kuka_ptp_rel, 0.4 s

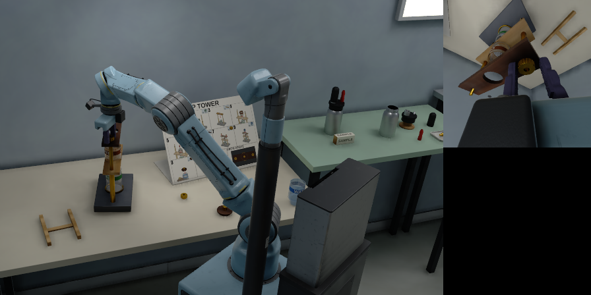R joints -28 39 -41 69 -5 96 118, 642 63 294, 1 -1 -100, -38 92 -2, 34. Torso joints 417. Base. Camera -627 1089 1159, 54 -69 -49, -76 -64 6

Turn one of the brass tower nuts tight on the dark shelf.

PTP_REL {A1 6.58, A2 -0.93, A3 13.70, A4 -3.04, A5 -7.54, A6 -0.61, A7 -41.77}
